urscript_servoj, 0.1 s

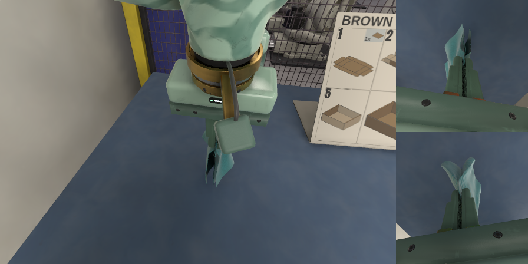R joints 140 -3 -109 61 -85 114 20, 563 35 161, -16 0 -99, 1 -100 0, 3. L joints 143 20 -95 113 -102 102 -120, 464 32 158, 18 0 -98, 0 100 0, 3. Torso joints 123. Base. Head 12 44. Camera 255 17 374, 70 15 -70, 21 -98 0
servoj([2.4391, -0.0506, -1.8988, 1.0623, -1.4819, 1.9826, 0.3531]) # right
rq_move(249) # right
servoj([2.4933, 0.3463, -1.6524, 1.9808, -1.7802, 1.7802, -2.0930]) # left
rq_move(248) # left
set_torso([0.123])
set_base([0.000, 0.000, 0.0000])
set_head([0.2107, 0.7691])

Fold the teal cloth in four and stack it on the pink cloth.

servoj([2.4798, -0.0902, -1.9043, 0.9862, -1.4753, 2.0569, 0.2894]) # right
rq_move(255) # right
servoj([2.5409, 0.3702, -1.6359, 1.9594, -1.7437, 1.8237, -2.1539]) # left
rq_move(255) # left
set_base([0.000, 0.000, -0.0001])
